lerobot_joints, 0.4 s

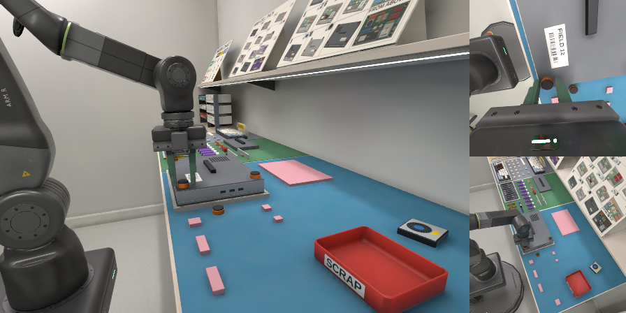R joints -10 4 108 0 69 105, 363 -15 66, 0 0 -100, 100 -9 0, 31. Torso joints 257. Base. Camera 322 -582 256, 27 93 -24, 96 -29 -3
{"j1.pos": -9.7, "j2.pos": 3.9, "j3.pos": 107.6, "j4.pos": -0.2, "j5.pos": 68.5, "j6.pos": 105.3, "grip.pos": 28, "t1.pos": 256.5, "forward.pos": 0.0, "left.pos": 0.0, "turn_left.pos": 0.0}

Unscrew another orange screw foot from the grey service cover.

{"j1.pos": -9.5, "j2.pos": 3.9, "j3.pos": 107.5, "j4.pos": 0.1, "j5.pos": 68.6, "j6.pos": 160.1, "grip.pos": 28, "t1.pos": 256.5, "forward.pos": -0.1, "left.pos": 0.0, "turn_left.pos": 0.0}
